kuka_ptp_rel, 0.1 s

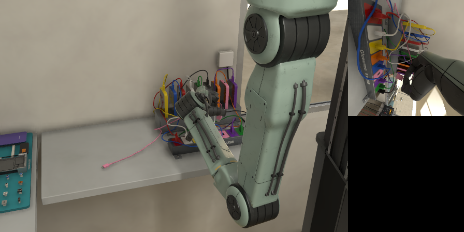R joints 68 0 112 -50 -61 -23, 97 -543 984, -80 -41 -45, 44 -90 3, 0, tips 22 48 130, 25 61 131, 8 54 76, -14 51 68. Torso joints 701. Camera 285 672 1612, -2 -88 -47, -100 2 -1

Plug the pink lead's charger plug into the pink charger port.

PTP_REL {A1 0.36, A2 -0.02, A3 -2.48, A4 -3.20, A5 1.40, A6 3.87}
